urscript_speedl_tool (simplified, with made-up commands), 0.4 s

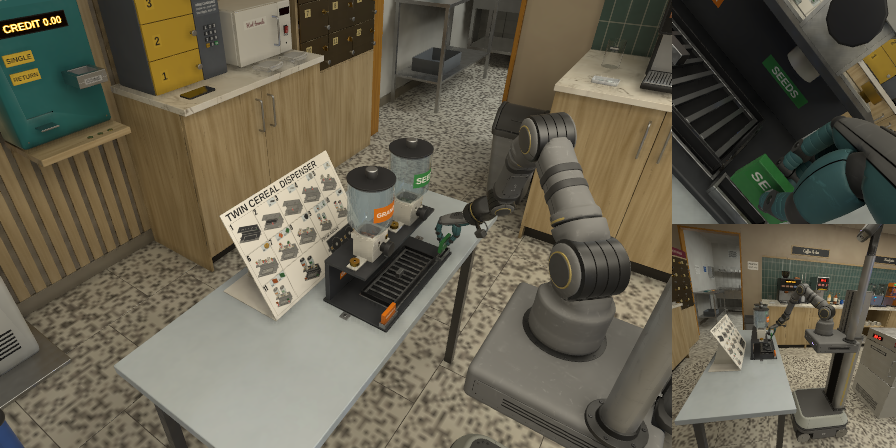R 304 824 1090, -8 99 10, -84 -12 53, 5, tips 13 29 104, 17 47 105, 3 46 105. Base. Camera 887, -1 57 82, 100 1 0

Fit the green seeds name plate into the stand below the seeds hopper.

speedl(in_tool([0.002, -0.009, 0.001, -0.15, -0.06, -0.07]), a=5)
rq_move(255)
set_thumb([-0.004, -0.001, 0.001])
set_index([0.000, 0.000, 0.000])
set_middle([0.000, -0.003, -0.001])
set_base([0.000, 0.000, 0.000])
